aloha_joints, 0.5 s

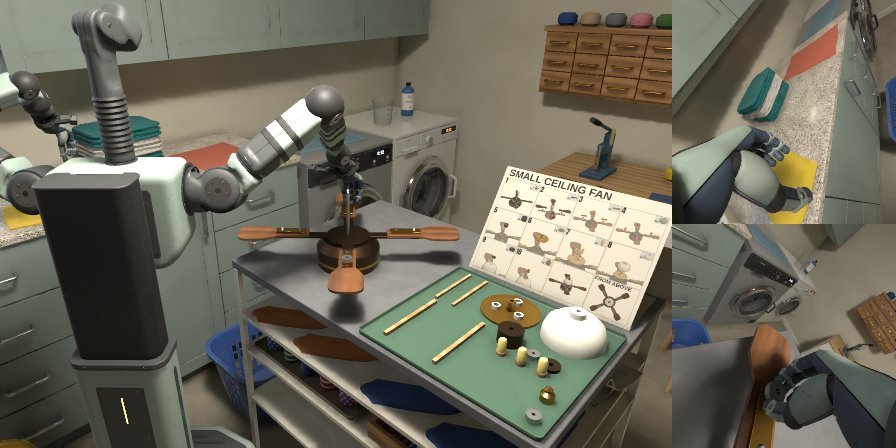R joints 163 50 -15 106 25 3 -32, 467 -502 119, -1 0 -100, 90 -43 0, 19, tips 13 23 104, 18 56 105, 4 53 105, -10 48 102. L joints 170 62 44 123 79 -9 -28, 425 328 283, 0 0 -100, -99 -17 0, 48, tips 13 -9 104, 17 -70 106, 4 -70 105, -10 -71 103. Torso joints 727. Base. Camera -998 -497 712, 91 2 -42, 2 -100 -1
[2.964, 1.077, 0.761, 2.146, 1.371, -0.150, -0.491, 0.60, 0.013, -0.009, 0.104, 0.017, -0.070, 0.106, 0.004, -0.070, 0.105, -0.010, -0.071, 0.103, 2.853, 0.867, -0.256, 1.850, 0.442, 0.054, -0.553, 0.23, 0.013, 0.023, 0.104, 0.018, 0.056, 0.105, 0.004, 0.053, 0.105, -0.010, 0.048, 0.102, 0.727, 0.000, 0.000, 0.000]

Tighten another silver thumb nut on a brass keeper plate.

[2.964, 1.076, 0.761, 2.146, 1.371, -0.151, -0.491, 0.60, 0.013, -0.009, 0.104, 0.018, -0.070, 0.105, 0.003, -0.070, 0.106, -0.010, -0.071, 0.103, 2.420, 0.561, 0.097, 1.647, 1.060, -0.129, 0.627, 0.05, 0.017, 0.031, 0.102, 0.018, 0.051, 0.104, 0.003, 0.052, 0.105, -0.010, 0.048, 0.102, 0.727, 0.000, 0.000, 0.000]
